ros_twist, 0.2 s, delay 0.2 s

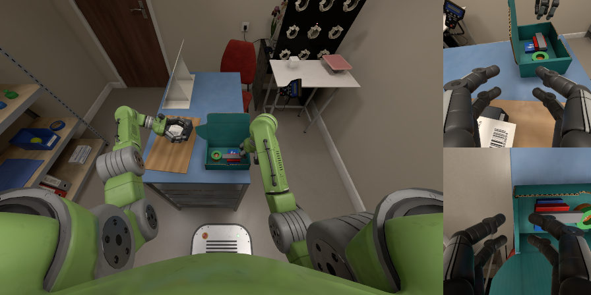R 466 -138 949, 18 0 -98, 1 100 0, 32, tips 18 -24 147, 18 24 146, -18 23 146, -18 -24 147. L 572 190 981, 3 -88 -47, -99 4 -14, 50, tips 19 33 147, 18 -33 147, -18 -33 146, -18 33 147. Base. Head 0 57. Camera 103 1 1571, 54 0 -84, 0 -100 0

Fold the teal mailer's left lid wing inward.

right_twist: {linear: {x: 0.000, y: 0.000, z: 0.000}, angular: {x: 0.00, y: 0.00, z: 0.00}}
right_gripper: {position: 0.032}
right_thumb: {thumb_x: 0.000, thumb_y: 0.000, thumb_z: 0.000}
right_index: {index_x: 0.000, index_y: 0.000, index_z: 0.000}
right_middle: {middle_x: 0.000, middle_y: 0.000, middle_z: 0.000}
right_ring: {ring_x: 0.000, ring_y: 0.000, ring_z: 0.000}
left_twist: {linear: {x: 0.095, y: -0.035, z: 0.004}, angular: {x: -0.33, y: 0.22, z: 0.44}}
left_gripper: {position: 0.050}
left_thumb: {thumb_x: 0.000, thumb_y: 0.000, thumb_z: 0.000}
left_index: {index_x: 0.000, index_y: 0.000, index_z: 0.000}
left_middle: {middle_x: 0.000, middle_y: 0.000, middle_z: 0.000}
left_ring: {ring_x: 0.000, ring_y: 0.000, ring_z: 0.000}
cmd_vel: {linear: {x: 0.000, y: 0.000}, angular: {z: 0.00}}
head: {pan: 0.00, tilt: 0.00}
